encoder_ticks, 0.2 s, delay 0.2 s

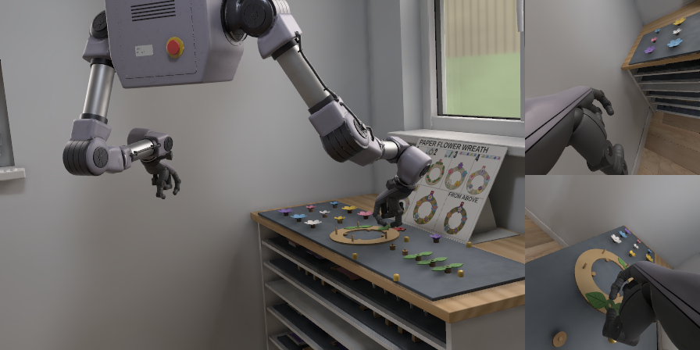R joints 3 29 77 64 -66 -71, 420 -395 56, 0 0 -100, 58 82 0, 7, tips 15 29 108, 22 58 109, 5 44 67, -12 42 60, -27 38 55. L joints -31 1 126 -6 -58 11, 306 290 155, 0 0 -100, -99 -15 0, 33, tips 15 -14 111, 24 -79 112, 5 -44 74, -11 -40 66, -27 -38 59. Torso joints 654. Base. Camera -1310 -872 519, 88 45 -16, 44 -90 -7
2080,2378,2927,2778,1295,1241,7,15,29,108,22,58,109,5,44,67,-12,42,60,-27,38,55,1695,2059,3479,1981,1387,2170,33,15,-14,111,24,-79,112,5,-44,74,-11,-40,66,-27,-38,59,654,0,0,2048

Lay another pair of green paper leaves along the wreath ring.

2149,2334,2840,2748,1270,1176,0,16,34,107,22,55,108,5,44,66,-12,42,58,-27,39,53,1695,2061,3480,1984,1386,2171,33,15,-14,111,23,-79,112,5,-44,75,-11,-40,66,-27,-38,59,654,0,0,2048
